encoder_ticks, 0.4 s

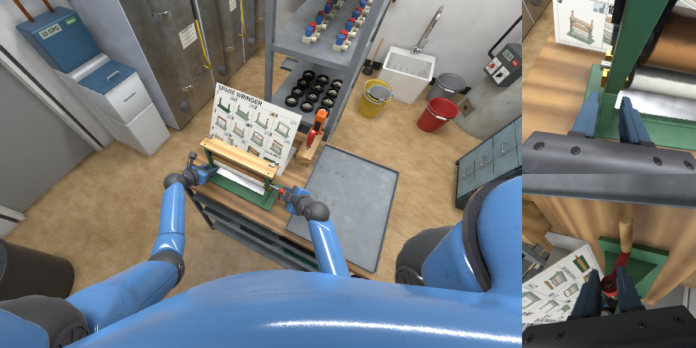R joints 0 -21 112 18 -48 -69, 452 -167 962, 68 22 -70, -68 53 -50, 25. L joints 3 13 67 43 -47 118, 641 133 923, 60 -47 -64, -61 -79 0, 32. Torso joints 838. Base. Camera 97 -11 1748, 50 -8 -86, -16 -99 0
2052,1803,3325,2250,1505,1258,25,2081,2199,2809,2536,1512,3396,32,838,0,0,2048

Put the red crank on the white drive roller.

2033,1812,3320,2234,1507,1283,1,2081,2200,2808,2537,1514,3396,32,838,0,0,2048
